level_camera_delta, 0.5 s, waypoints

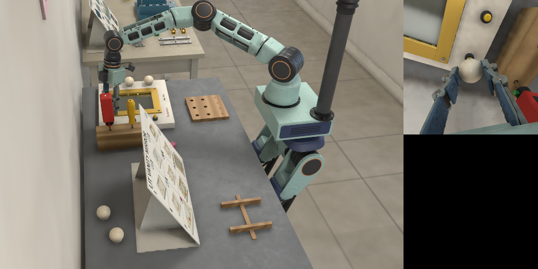R -332 1009 1525, -10 99 -11, 72 0 -69, 42. Base. Camera 1109, 2 59 80, 100 -3 0

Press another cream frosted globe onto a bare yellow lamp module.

R500512500500500500490
